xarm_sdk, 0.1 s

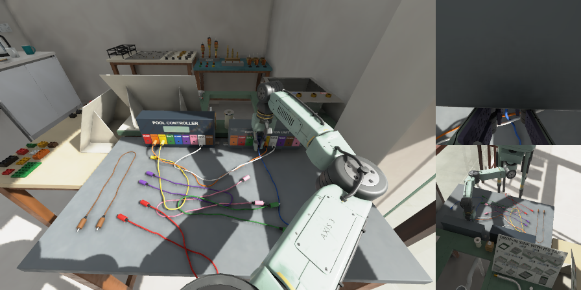R 820 -166 49, 4 0 -100, 3 -100 0, 13. Base. Camera 240 2 516, 78 2 -63, 2 -100 0
arm.set_servo_cartesian([819.7, -165.7, 48.9, -180.0, -2.3, 1.7])
arm.set_gripper_position(92)
base.move(0.0, 0.0, 0.0)

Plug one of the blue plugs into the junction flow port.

arm.set_servo_cartesian([826.4, -165.5, 49.0, -180.0, -3.9, 1.7])
arm.set_gripper_position(3)
